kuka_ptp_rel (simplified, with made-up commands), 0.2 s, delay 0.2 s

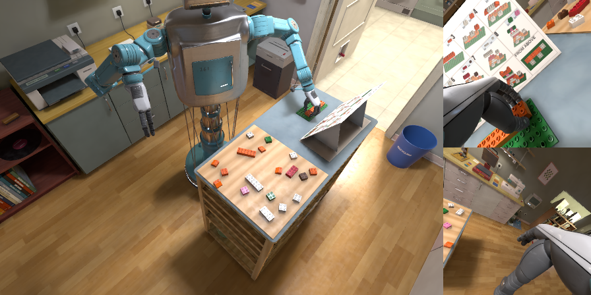R joints 78 55 -36 109 67 -105 38, 476 -318 442, 0 0 -100, 100 0 0, 96, tips 15 -12 123, 21 106 124, 4 106 125. L joints -55 51 27 114 25 -39 50, 251 525 37, 0 0 -100, -89 -46 0, 27, tips 15 -25 124, 24 -67 126, 6 -68 125. Torso joints 432. Base. Camera 1140 -232 1099, -59 15 -80, 26 96 -1

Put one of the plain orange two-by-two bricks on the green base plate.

L: PTP_REL {A1 0.01, A2 0.04, A3 -0.06, A4 -0.04, A5 -0.04, A6 0.04, A7 0.07}
L: GRIP(12.5)
